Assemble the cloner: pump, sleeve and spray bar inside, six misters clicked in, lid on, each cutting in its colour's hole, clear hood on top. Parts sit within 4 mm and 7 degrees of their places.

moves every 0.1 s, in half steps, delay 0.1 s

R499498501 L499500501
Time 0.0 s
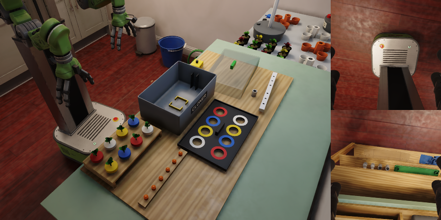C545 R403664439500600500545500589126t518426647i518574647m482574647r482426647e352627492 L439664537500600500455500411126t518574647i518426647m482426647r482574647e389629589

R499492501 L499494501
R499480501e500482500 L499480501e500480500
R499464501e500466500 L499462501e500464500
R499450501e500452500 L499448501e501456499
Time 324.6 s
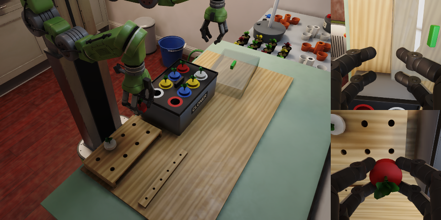C545 R471650400499600500558501582025t519480646i518520646m482520646r482480646e415614444 L547648507500600500586500449025t519520646i518480646m482479646r482521646e477606533

R586500564
R585502563
R581506561
R560520545
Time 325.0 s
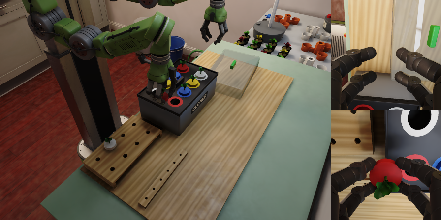C545 R492651415499600500558501582025t519480646i518520646m482520646r482480646e426614446 L547648507500600500586500449025t519520646i518480646m482479646r482521646e477606533

R535534528500502497500
R512538510
R501532501
R496524498
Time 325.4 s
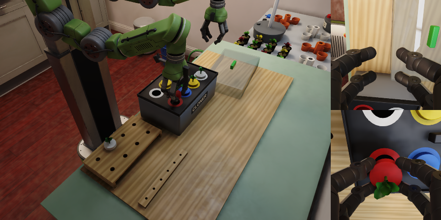C545 R501656422499600500558501581025t519480646i518520646m482520646r482480646e433618448 L547649507500600500586500449025t519520646i518480646m482479646r482521646e477606533

R496520498
R496516498
R497510500
Re493458501
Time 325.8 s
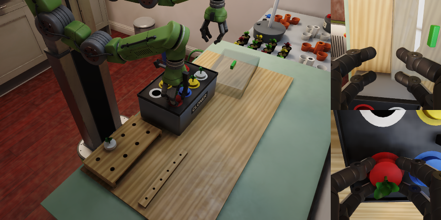C545 R501661422500600500558500581025t519480646i518520646m482520646r482480646e432621448 L547648507500600500586500449025t519520646i518480646m482479646r482521646e477606533

hold
hold
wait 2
R496500498
Re494456503
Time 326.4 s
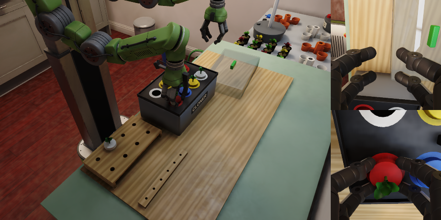C545 R501662422500600500558500581025t519480646i518520646m482520646r482480646e432621448 L547648507500600500586500449025t519520646i518480646m482479646r482521646e477606533

hold
R497498500
hold
Rt500507497i500491497m500491497r500509497
Rt500502499i500497499m500497499r500503499
R497500500t500499500i500501500m500501500r500499500
Rt500499500i500501500m500501500r500499500
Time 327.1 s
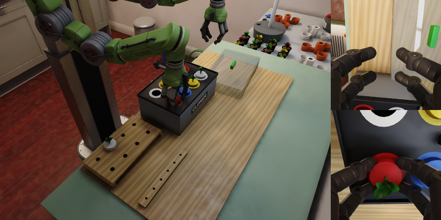C545 R501662422500600500558500581027t519479646i518521646m482521646r482479646e431621448 L547649507500600500586500449025t519520646i518480646m482479646r482521646e477606533

Rt500498500i500502500m500502500r500498500
Rt500498500i500503500m500502500r500498500
R499496501t500494500i500506500m500506500r500494500
R499474501t500494500i500507500m500507500
R494446500i500504500m500505500r500497500
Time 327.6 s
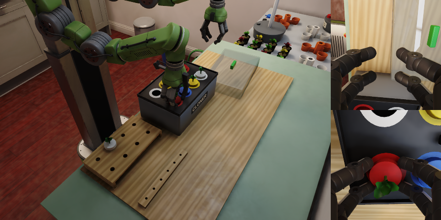C545 R501662422500600500558500581033t519476646i518524646m482524646r482476646e431621448 L547649507500600500586500449025t519520646i518480646m482479646r482521646e477606533

R479426490t500499500m500502500r500499500
R458426476
R434456463
R415492451
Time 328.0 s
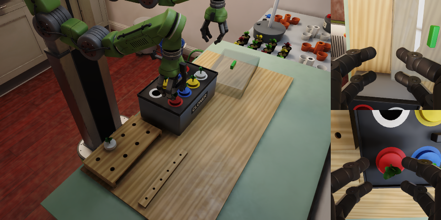C545 R498649420501600500558500581041t519472646i518528646m482528646r482473646e430614447 L547649507500600500586500449025t519520646i518480646m482479646r482521646e477606533

R409520446501498501500
R409530446
R411538447
R412540448
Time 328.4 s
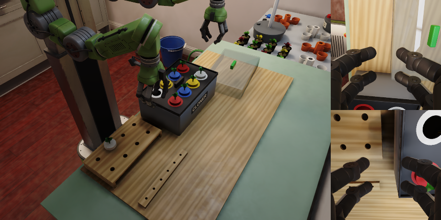C545 R480651409501600500558499582041t519472646i518528646m482528646r482473646e418616446 L547648507500600500586500449025t519520646i518480646m482479646r482521646e477606533

R413540450
R413540450
R413540450
R413540450
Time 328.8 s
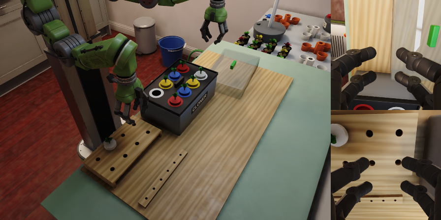C545 R462659398501600501558499582041t519472646i518528646m482528646r482473646e407622446 L547648507500600500586500449025t519520646i518480646m482479646r482521646e477606533

R415538448
R419540453
R444548468
R472554485
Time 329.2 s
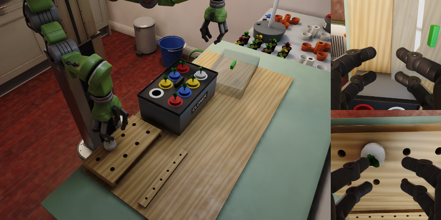C545 R444668388501600501558499582041t519472646i518528646m482528646r482473646e400627447 L547648507500600500586500449025t519520646i518480646m482479646r482521646e477606533

R492550497
R499538501
R501524501
R499514501
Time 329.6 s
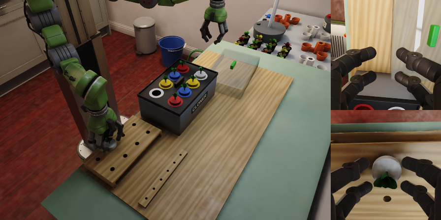C545 R441678385500600501558499582041t519472646i518528646m482528646r482473646e398632448 L547648507500600500586500449025t519520646i518480646m482479646r482521646e477606533

R499506501
hold
hold
hold
